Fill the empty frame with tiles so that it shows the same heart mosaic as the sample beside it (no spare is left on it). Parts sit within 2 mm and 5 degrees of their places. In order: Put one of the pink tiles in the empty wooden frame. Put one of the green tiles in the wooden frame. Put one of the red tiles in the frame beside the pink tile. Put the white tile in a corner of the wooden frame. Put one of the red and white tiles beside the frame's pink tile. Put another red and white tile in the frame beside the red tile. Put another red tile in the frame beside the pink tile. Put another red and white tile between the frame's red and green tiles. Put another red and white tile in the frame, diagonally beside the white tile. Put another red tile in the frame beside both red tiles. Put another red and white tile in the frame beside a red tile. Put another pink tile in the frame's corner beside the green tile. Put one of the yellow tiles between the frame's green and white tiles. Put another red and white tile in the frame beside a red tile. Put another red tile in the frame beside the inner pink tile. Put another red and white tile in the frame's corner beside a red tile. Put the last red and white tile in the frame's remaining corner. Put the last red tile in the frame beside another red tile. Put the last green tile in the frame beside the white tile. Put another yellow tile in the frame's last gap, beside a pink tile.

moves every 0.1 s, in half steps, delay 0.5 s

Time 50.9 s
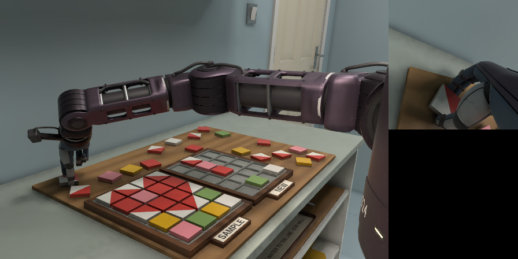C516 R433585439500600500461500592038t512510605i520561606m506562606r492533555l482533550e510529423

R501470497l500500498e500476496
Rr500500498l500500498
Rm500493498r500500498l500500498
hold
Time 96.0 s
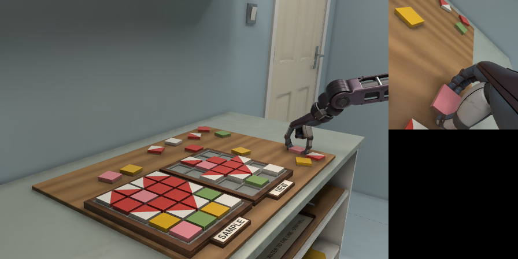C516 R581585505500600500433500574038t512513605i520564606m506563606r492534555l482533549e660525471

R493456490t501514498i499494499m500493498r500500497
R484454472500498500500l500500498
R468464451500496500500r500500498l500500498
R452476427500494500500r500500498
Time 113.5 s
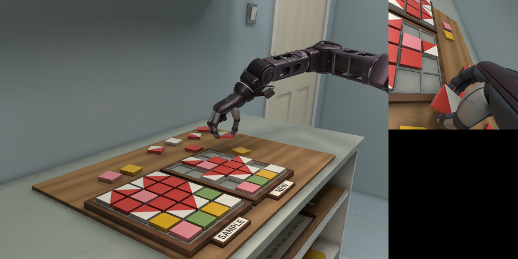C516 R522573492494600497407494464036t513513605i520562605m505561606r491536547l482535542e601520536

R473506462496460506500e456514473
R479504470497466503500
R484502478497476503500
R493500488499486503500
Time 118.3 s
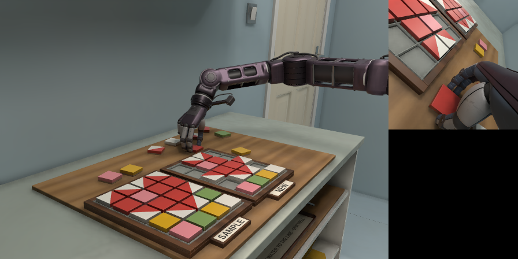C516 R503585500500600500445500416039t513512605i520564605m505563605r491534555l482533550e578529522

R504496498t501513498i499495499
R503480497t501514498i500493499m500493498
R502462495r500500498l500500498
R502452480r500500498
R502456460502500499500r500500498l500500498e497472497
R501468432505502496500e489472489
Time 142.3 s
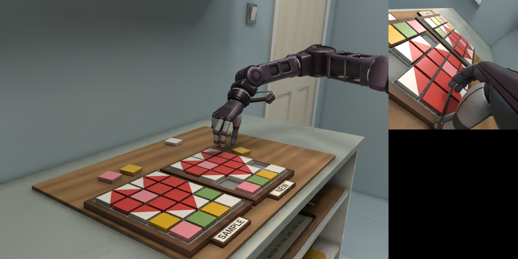C516 R525575486492599490438487422051t513507605i520570605m506570605r492534555l482532550e602524537

R504498601507512495500
R505506598505512496500
R503514594505512496500
R504518576505510496500
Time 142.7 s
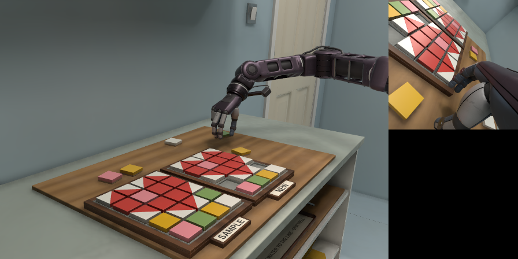C516 R526575508494600494431492428050t513507605i520570605m506570605r492534555l482532550e608525539

R501516554505508496500
R502508530
R500502511
hold
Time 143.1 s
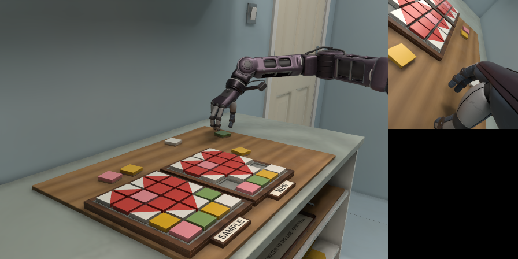C516 R527576529497600498425497434050t513507605i520570605m505570605r492534555l482532550e608526539

hold
R500516496500502500500
R500532496t500504500i500495500m500495500
R500532496
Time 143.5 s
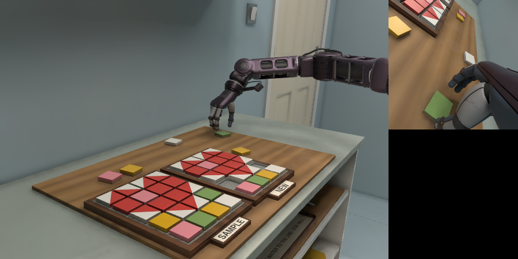C516 R527579540500600500422500437050t513507605i520570605m505570605r492534555l482532550e607527538

R501520497t500504500i500495500m500495500
R501508497t500504500i500495500m500495500
Rt500504500i500494500m500495500
Rt500504500i500494500m500495500
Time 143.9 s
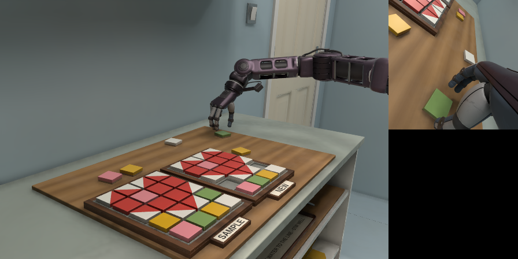C516 R527581540500600500422500438050t513508605i520570605m505570605r492534555l482532550e606528538

Rt500502500i499499500m500499500
Rt500508499i499498499m500498499r500500499l500501499
R501488497t501513498i499496499m500496499r500500497l501500498
R501470497t501513498i500494499m500495498l501500498
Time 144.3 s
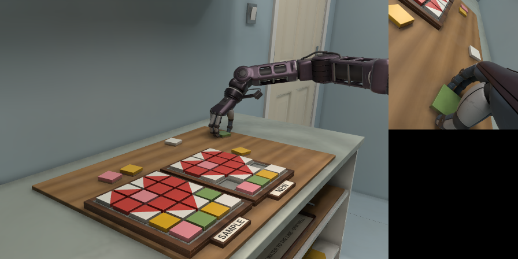C516 R527585540500600500421500438039t513512605i520563606m505564605r492534555l482532550e606528538

R503456488t501513498i500492499m500493498l501500498
R508454468500498500500r500500498l501500498
R514464442499494503500r499500498l500500498
R517476417497492503500r499500498l500500498
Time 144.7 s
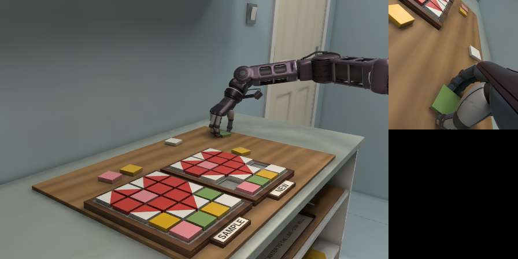C516 R527585540500600500422500438037t513513605i520562605m506562605r492534555l482533550e606528538

R520488400495490504500
R523494390495490504500t501513498r500500498l500500498
R524498388495488504500
R523498390495488504500
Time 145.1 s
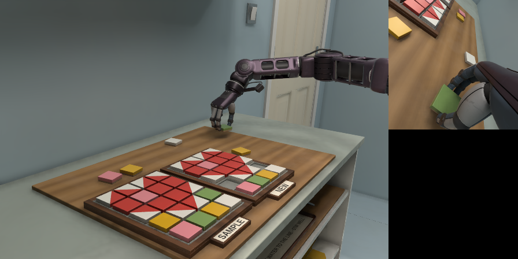C516 R528577535499600500422500437036t513514605i521562606m506562605r492534552l483533547e610526539

R523500390495488504500r500501499l500501499
R523500390493490505500
R523500390493490505500
R523500390495488504500
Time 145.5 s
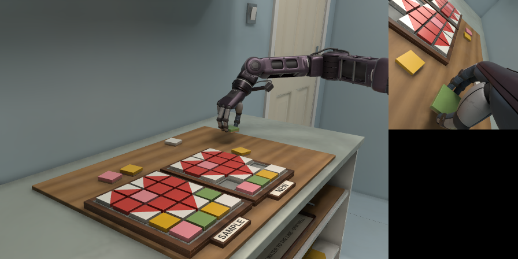C516 R532575515496600498427496432036t513514605i521562606m506562605r492533550l482533545e615527540

R522502393494488502500r500501499l500501499
R521506396494490502500
R519508412494492502500
R515508433496494502500
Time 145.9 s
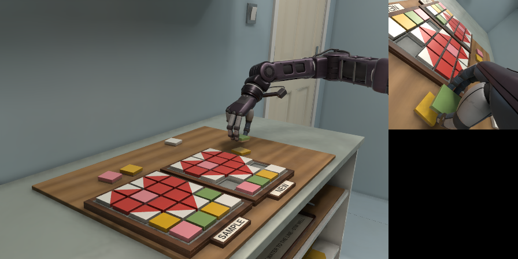C516 R537575492493600494433491427036t513514605i521562606m506562605r492534548l482534544e613527540

R509504459496496502500
R505500481
hold
hold
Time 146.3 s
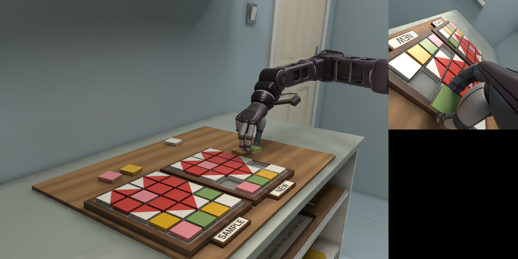C516 R541576471492599490439487422036t513514605i521562606m506562605r492535547l482535543e605528538

hold
hold
hold
R500502500e496480502
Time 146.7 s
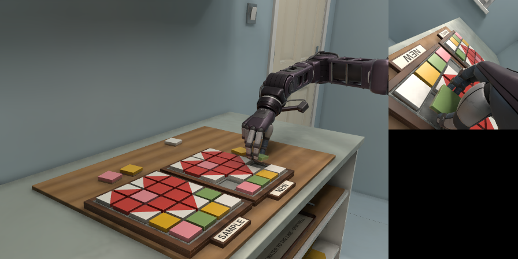C516 R542576463491599488440485421036t513514605i521562606m506562605r492535547l482535543e603529537

hold
R499500498503500501500
hold
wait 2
R502508499498500501500t502513498m499494499r500501499
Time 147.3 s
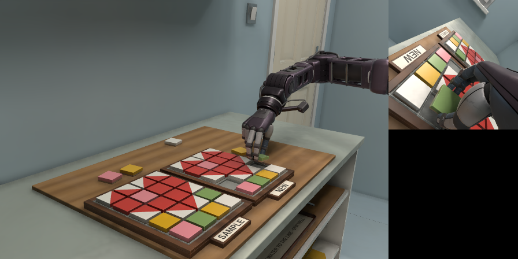C516 R542577464491599488441485421036t513514605i521562606m506562605r492535547l482535543e602526537

R504518500t502510499i499495499m499495499
R505518502t500503500i500498500m500498500r499500500
R502512499t499499500i500501500m501501500r500499501
Rt499497500i500503500m501504500
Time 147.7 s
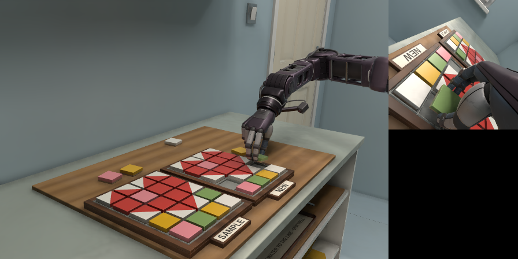C516 R542577464491599489441486421036t513514605i521562606m506562605r492535547l482535543e602526537

R501502497t500496500i500505500m500505500
Rt500493500i500509500m499508500r500500503l500499503
Ri500506500m499505500r500499503
Rt500494500r500499506l501499505
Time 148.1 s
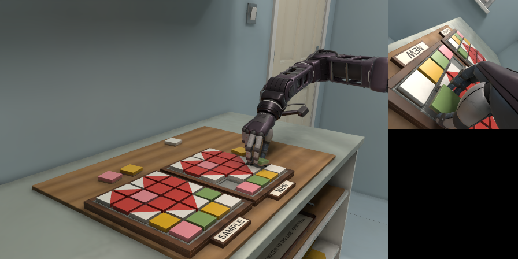C516 R543580464491599488441485421037t513512605i520562606m506562606r491536547l482535543e603527537

Rt500496499l500500503
Rl500500502
R501496497r500500502l500500501
R501482497l501499502
